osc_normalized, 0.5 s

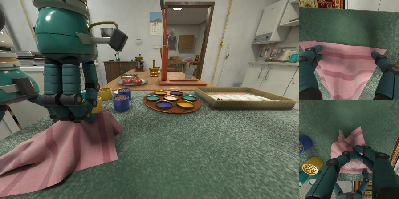R 365 116 87, 1 0 -100, -100 0 -1, 0, tips 0 13 137, 12 21 145, -12 23 145. L 370 262 14, 0 -1 -100, 100 -1 0, 119, tips 0 64 144, 12 -70 143, -12 -74 142. Base. Head 0 22. Camera 190 0 178, 93 0 -38, 0 -100 0

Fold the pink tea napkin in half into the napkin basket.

[0.000, 0.000, 0.000, 0.000, 0.000, 0.000, 1.00, 0.000, 0.000, 0.000, 0.000, 0.000, 0.000, 0.000, 0.000, 0.000, 0.000, 0.000, 0.000, 0.000, 0.000, 0.000, 0.33, 0.000, -0.241, -0.024, 0.000, 0.177, 0.013, 0.000, 0.230, 0.029, 0.000, 0.000, 0.000, 0.000, 0.000]
